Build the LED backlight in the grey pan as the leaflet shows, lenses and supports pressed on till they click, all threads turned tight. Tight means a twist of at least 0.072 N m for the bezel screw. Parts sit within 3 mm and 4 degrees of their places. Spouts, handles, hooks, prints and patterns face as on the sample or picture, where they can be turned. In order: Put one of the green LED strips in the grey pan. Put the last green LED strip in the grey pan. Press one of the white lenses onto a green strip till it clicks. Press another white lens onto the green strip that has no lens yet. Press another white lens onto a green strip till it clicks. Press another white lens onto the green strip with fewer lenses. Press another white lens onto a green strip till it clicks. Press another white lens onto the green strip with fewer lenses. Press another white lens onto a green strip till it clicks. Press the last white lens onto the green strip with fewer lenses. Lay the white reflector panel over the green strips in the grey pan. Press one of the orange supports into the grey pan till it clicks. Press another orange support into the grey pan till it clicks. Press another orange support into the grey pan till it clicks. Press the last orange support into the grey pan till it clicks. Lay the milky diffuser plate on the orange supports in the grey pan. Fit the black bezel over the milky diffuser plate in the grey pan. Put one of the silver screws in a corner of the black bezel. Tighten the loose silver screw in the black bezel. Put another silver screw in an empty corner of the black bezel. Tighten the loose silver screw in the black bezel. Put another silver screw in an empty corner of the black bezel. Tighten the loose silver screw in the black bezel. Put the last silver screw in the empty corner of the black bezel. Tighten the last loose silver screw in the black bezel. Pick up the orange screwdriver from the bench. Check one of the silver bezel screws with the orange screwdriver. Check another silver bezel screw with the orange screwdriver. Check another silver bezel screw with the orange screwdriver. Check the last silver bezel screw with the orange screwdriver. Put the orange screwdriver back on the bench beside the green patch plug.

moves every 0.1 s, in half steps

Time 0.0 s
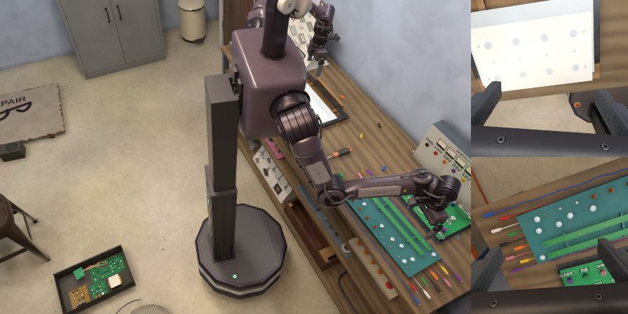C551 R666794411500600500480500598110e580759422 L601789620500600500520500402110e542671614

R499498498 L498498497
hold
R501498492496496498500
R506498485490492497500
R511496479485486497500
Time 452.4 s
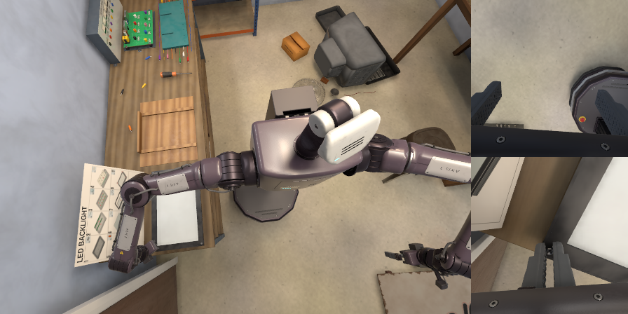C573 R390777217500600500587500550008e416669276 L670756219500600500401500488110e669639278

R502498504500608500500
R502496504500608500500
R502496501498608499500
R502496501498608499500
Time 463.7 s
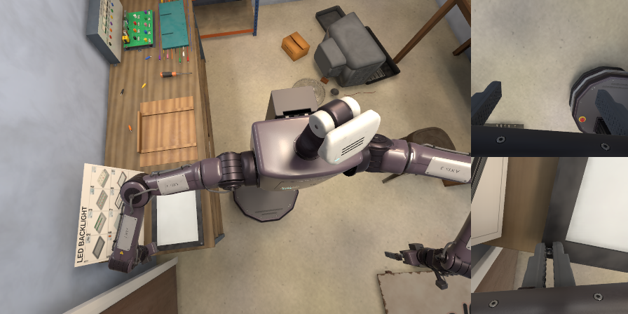C573 R390777217500600500595500531008e416669276 L670756219500600500401500488110e669639278

R502496504500608500500
R502496504500608500500
R502496504500608500500
R502496504500608500500
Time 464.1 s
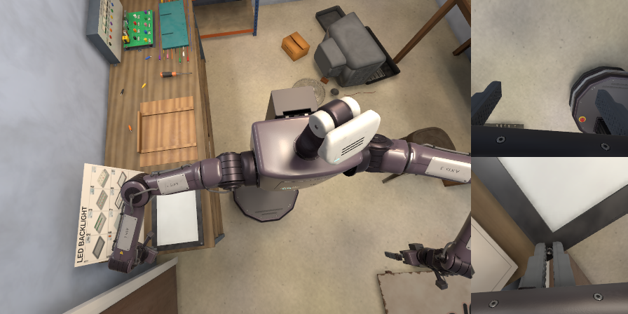C573 R390777217500600500588500452008e416670276 L670756219500600500401500488110e669639278

R502496504500608500500
R502496504500600500500
R502496504500562500500
R502496504500522500500
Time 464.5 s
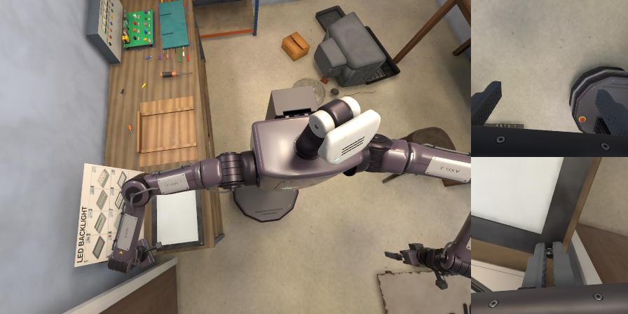C573 R390777217500600500547500412008e417671277 L670756219500600500401500488110e669639278

hold
hold
hold
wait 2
R503494507
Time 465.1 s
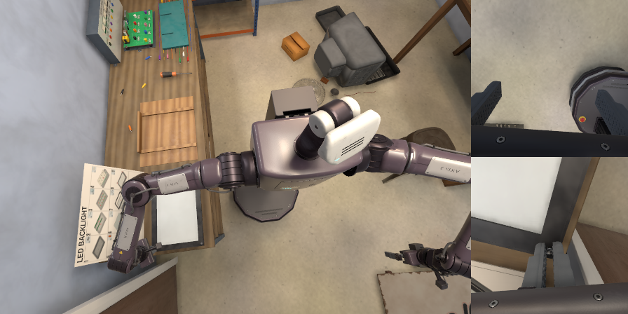C573 R390777217500600500546500411008e417671277 L670756219500600500401500488110e669639278

hold
hold
hold
R504494505500500500510
R502494504500492500507
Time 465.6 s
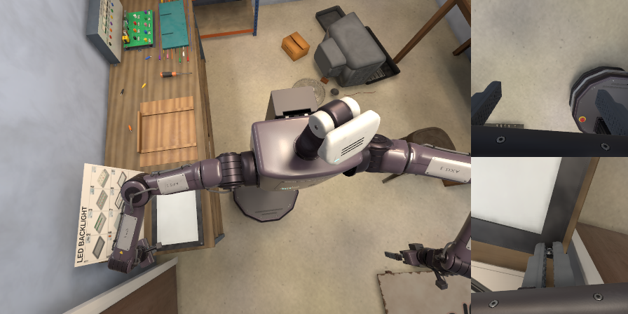C573 R390777217500600500547500412008e416670277 L670756219500600500401500488110e669639278

R502494504500458500500
R502494504500424500500
R502496504500408500500
R502498504500406500500
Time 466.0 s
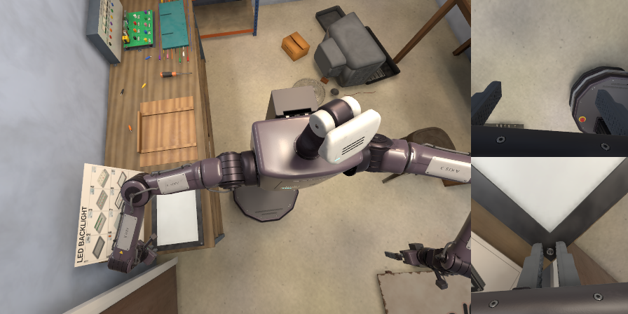C573 R390777218500600500587500451015e416670276 L670756219500600500401500488110e669639278

R502498501500406500500
R500498503500406500500
R502498504500406500500
R502498504499406502500
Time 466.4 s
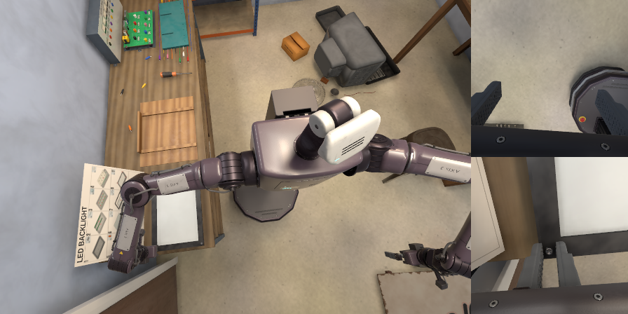C573 R390777218500600500598500520015e416669276 L670756219500600500401500488110e669639278

R502498504500406500500
R502498504500406500500
R502498501498408499500
R500498503500406500500
